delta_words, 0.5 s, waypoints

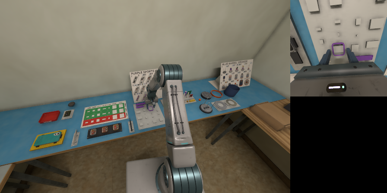R 51 737 618, 0 100 0, -97 0 -24, 51. Base. Camera 770, 0 70 72, 100 0 0

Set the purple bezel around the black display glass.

R right 1 down 12 tipaway 0 B500500500
